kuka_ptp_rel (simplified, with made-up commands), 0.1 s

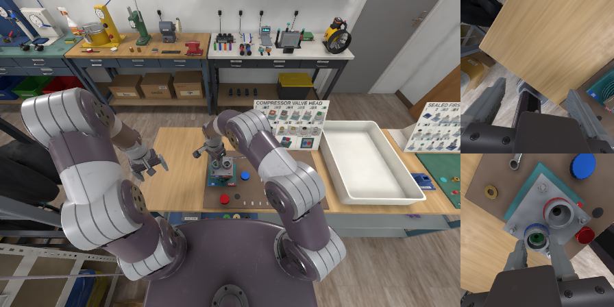R joints -33 44 25 70 1 42 75, 459 72 157, -1 0 -100, -68 -74 1, 36. L joints 25 14 30 108 0 27 4, 364 332 216, 1 0 -100, 49 -87 0, 94. Torso joints 856. Base. Head 0 55. Camera 15 2 861, 57 0 -82, 0 -100 0

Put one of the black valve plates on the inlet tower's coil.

R: PTP_REL {A1 0.85, A2 -2.34, A3 0.72, A4 2.11, A5 0.03, A6 -0.51, A7 -0.88}
L: PTP_REL {A1 -1.60, A2 -0.46, A3 0.61, A4 0.90, A5 -0.04, A6 -1.00, A7 1.63}
L: GRIP(54.0)
